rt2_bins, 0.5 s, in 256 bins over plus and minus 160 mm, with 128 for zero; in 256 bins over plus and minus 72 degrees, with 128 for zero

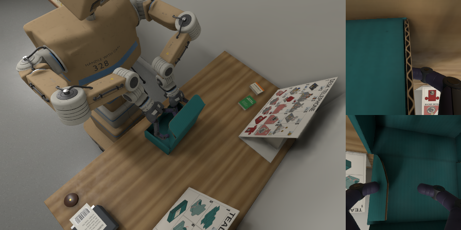R 528 -52 981, 80 18 -57, -20 98 2, 57, tips 0 -45 130, 0 29 131. L 497 99 853, 64 2 -76, -3 100 0, 4, tips 0 12 130, 0 -8 130. Base. Camera 694 -359 1755, -24 40 -88, 76 64 8

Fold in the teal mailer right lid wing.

0 156 142 122 127 142 124 155 128 136 131 128 128 128 128 128 128 128 128 128 255 128 128 128 128 128 128 128 128 128
